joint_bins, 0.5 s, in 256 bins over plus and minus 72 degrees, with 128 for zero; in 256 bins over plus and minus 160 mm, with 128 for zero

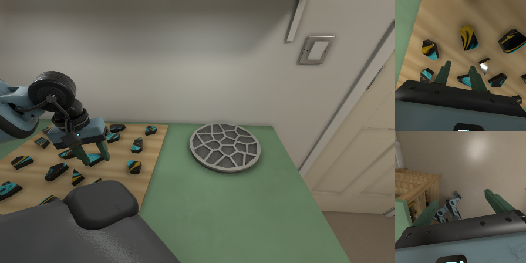R joints 72 115 -31 129 -68 87 -126, 307 -459 143, 0 0 -100, -50 -87 0, 110. L joints 130 117 -84 137 -82 101 -101, 246 481 85, 1 -2 -100, -85 53 -1, 44. Torso joints 331. Base. Head 40 38. Camera 204 56 424, 60 51 -61, 64 -77 0

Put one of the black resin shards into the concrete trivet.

128 128 129 128 129 128 128 255 119 148 130 125 125 121 118 101 126 128 128 128 128 128
